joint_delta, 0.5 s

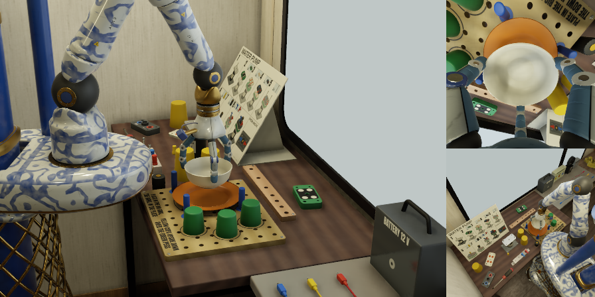R joints 9 22 24 134 -20 27 -74, 374 73 112, 0 0 -100, -27 96 0, 116, tips 0 -67 147, 57 33 147, -57 33 147. Torso joints 539. Base. Camera 470 -1450 799, -3 92 -38, 100 4 0

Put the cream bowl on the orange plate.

R478523474508474474528485t500511501i484491501m516491501 B500500500
